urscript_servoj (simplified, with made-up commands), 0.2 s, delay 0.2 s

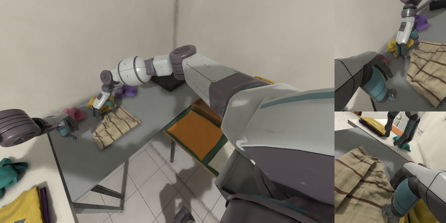R joints 107 34 -102 69 125 -53 -69, 823 -118 827, 0 0 -100, 4 100 0, 58, tips 22 19 153, 30 97 154, 6 97 154. L joints 124 41 -116 112 51 -49 69, 729 70 916, 1 0 -100, -94 35 -1, 36, tips 21 -30 153, 30 -86 154, 5 -86 154. Torso joints 452. Base. Head -45 48. Camera 186 -56 1407, 47 -47 -74, -71 -71 0
right: servoj([1.8740, 0.5986, -1.7735, 1.2117, 2.1815, -0.9248, -1.2055])
right: rq_move(131)
right: set_thumb([0.022, 0.019, 0.153])
right: set_index([0.030, 0.097, 0.154])
right: set_middle([0.006, 0.097, 0.154])
left: servoj([2.1709, 0.7224, -2.0162, 1.9535, 0.8904, -0.8595, 1.2068])
left: rq_move(178)
left: set_thumb([0.021, -0.030, 0.153])
left: set_index([0.030, -0.086, 0.154])
left: set_middle([0.005, -0.086, 0.154])
set_torso([0.452])
set_base([0.000, 0.000, 0.0000])
set_head([-0.7836, 0.8391])

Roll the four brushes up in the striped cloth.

right: servoj([1.8704, 0.5980, -1.7725, 1.2103, 2.1795, -0.9226, -1.2069])
right: set_index([0.030, 0.098, 0.154])
right: set_middle([0.006, 0.098, 0.154])
